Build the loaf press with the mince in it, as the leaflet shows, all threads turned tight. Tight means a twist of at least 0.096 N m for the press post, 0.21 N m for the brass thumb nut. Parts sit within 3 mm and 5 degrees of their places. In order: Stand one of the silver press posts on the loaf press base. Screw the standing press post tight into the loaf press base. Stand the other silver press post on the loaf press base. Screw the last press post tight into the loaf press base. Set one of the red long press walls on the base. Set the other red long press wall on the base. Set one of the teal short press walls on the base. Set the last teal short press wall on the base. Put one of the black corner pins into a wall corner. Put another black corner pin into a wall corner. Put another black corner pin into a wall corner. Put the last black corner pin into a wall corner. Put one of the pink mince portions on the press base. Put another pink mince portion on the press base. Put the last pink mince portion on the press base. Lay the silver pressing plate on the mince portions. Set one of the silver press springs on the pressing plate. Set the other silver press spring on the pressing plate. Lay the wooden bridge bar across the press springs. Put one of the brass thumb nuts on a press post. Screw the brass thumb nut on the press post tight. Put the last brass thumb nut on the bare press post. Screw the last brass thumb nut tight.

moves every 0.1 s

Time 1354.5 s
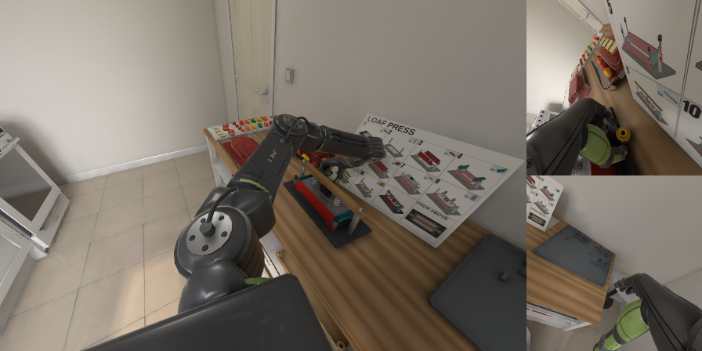C538 R585537184500600500594500533096t515488623i521606624m504606625r488607622l472604602e558533115 L565618393480597490540499408024t515481625i516425626m506457575r490459566l479461560e512552358 E571537

L496512499
L497507499500500500500
Lt500494500i500506500
hold
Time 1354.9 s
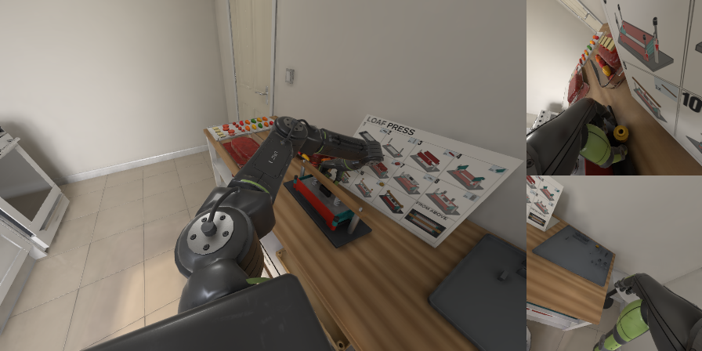C538 R585537184501600500594499533096t515488623i521606624m504606625r488607622l472604602e558533115 L565620394479597491540500408023t515479625i516426626m506457575r490459566l478461560e513553358 E571537

Li500506500
Lt500495500i500506500
Lt500495500i500506500
Lt500495500i500506500
